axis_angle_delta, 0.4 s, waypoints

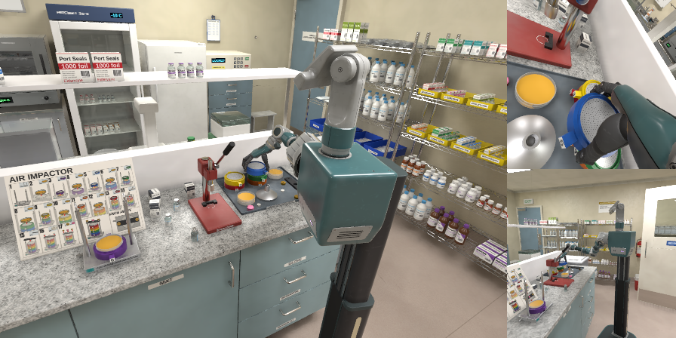R 100 -687 119, -2 0 -100, 98 -22 -2, 96, tips 9 -1 125, 32 110 119, 5 117 116, -20 112 115, -31 122 87. Base. Camera 370 620 789, -17 -88 -45, -99 16 5

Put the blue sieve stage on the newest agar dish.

position: 5.8 14.2 -1.3; rotation: 0.09 -0.01 1.00 8.9; gripper: 8.4; thumb: -0.1 1.0 0.1; index: -0.1 -0.3 0.1; middle: 0.0 -0.5 0.1; ring: -0.1 -0.5 0.1; little: 0.1 0.0 0.0
base: 0.0 0.0 0.0
